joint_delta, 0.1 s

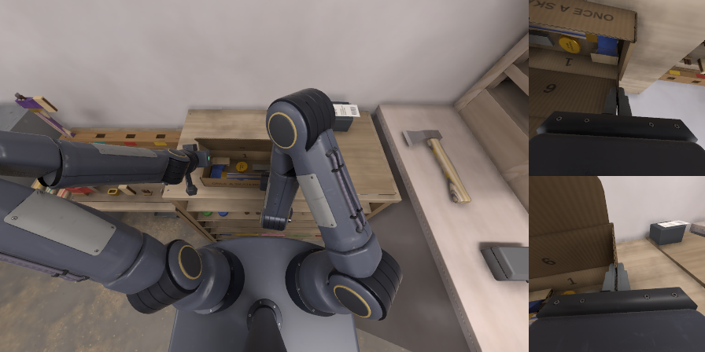R joints -43 65 -2 134 50 -93 -2, 435 -45 112, 98 -10 -17, -11 -99 -4, 2. L joints 23 14 23 138 48 -24 119, 444 230 136, 69 0 -73, -4 100 -4, 2. Torso joints 576. Base. Head 1 60. Camera 39 2 693, 50 1 -86, 2 -100 0

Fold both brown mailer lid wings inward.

R500500500499501502498498 L499499499499503502497514 B500500500
